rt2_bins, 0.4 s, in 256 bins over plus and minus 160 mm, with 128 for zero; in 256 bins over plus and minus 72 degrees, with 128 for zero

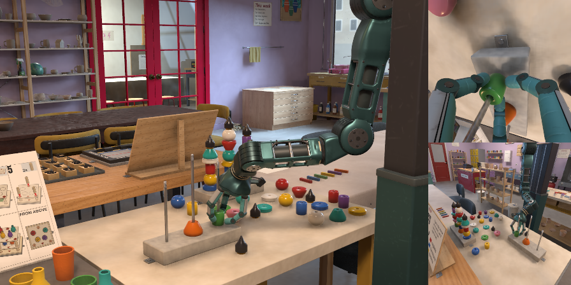R 334 300 68, 30 22 -93, -88 43 -19, 32, tips 0 -26 153, 16 9 149, -24 14 153. Base. Camera -886 930 549, 88 -44 -19, -45 -89 -1

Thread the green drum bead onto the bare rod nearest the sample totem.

0 128 128 127 128 128 128 225 128 128 128 128 128 128 128 128 127 128 128 128
